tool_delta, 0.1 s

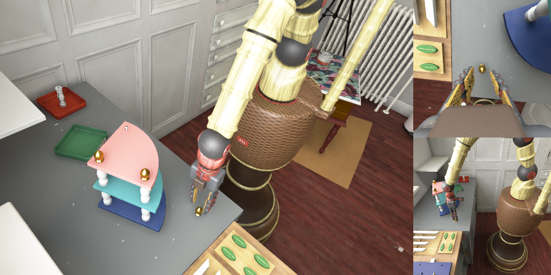R 93 796 507, 0 100 0, -84 0 54, 42. Base. Camera 1628, 10 70 71, 99 -14 0

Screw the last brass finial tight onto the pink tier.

R500501508 B500500500
